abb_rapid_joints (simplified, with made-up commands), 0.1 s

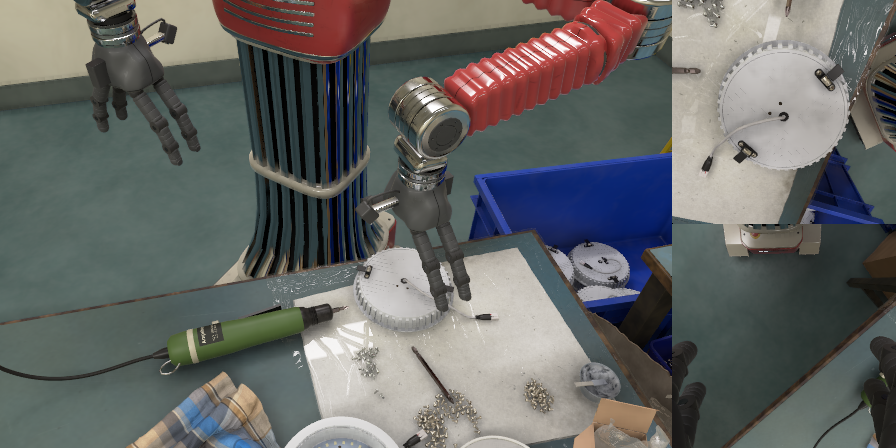R joints 92 9 -82 91 88 -98 -8, 468 50 202, 0 0 -100, 0 100 0, 126, tips 18 -74 147, 18 74 147, -18 74 147, -18 -74 147. L joints 33 84 -41 119 -100 82 -87, 374 443 80, 0 0 -100, -50 -87 0, 126, tips 18 100 128, 18 -102 129, -18 -102 129, -18 102 129. Torso joints 403. Camera 886 647 689, -59 -38 -71, -54 84 -1
T_ROB_R: MoveAbsJ [91.7,8.8,-81.7,91.4,87.6,-97.9,-7.8], v10, fine, tool0;
T_ROB_R: g_MoveTo 126.1;
T_ROB_R: Set_thumb [18.4,-73.8,146.7];
T_ROB_R: Set_index [18.4,73.6,146.7];
T_ROB_R: Set_middle [-18.4,73.6,146.7];
T_ROB_R: Set_ring [-18.4,-73.6,146.7];
T_ROB_L: MoveAbsJ [33.1,84.4,-41.3,118.8,-100.2,81.6,-87.3], v10, fine, tool0;
T_ROB_L: g_MoveTo 126.1;
T_ROB_L: Set_thumb [18.4,99.8,127.7];
T_ROB_L: Set_index [18.4,-101.5,129.2];
T_ROB_L: Set_middle [-18.4,-101.5,129.2];
T_ROB_L: Set_ring [-18.4,101.5,129.2];
Set_torso [402.9];

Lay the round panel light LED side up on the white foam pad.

T_ROB_L: MoveAbsJ [32.2,82.5,-42.3,117.4,-102.4,80.6,-87.3], v150, fine, tool0;
T_ROB_L: Set_thumb [18.4,93.8,132.7];
T_ROB_L: Set_index [18.4,-96.2,131.8];
T_ROB_L: Set_middle [-18.4,-96.2,131.8];
T_ROB_L: Set_ring [-18.4,96.2,131.8];
